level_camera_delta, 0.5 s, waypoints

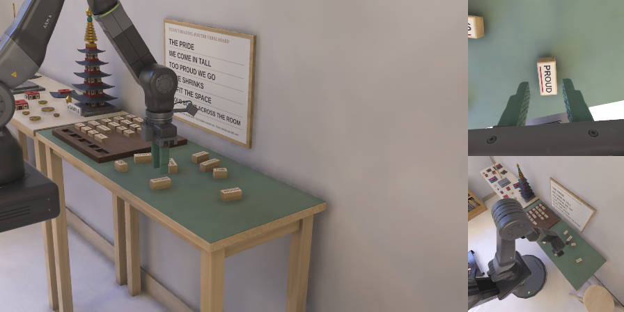R -174 525 1370, 0 100 0, 51 0 -86, 38. Base. Camera 1324, 1 34 94, 100 -3 0

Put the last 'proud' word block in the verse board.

R500533499 B500500500
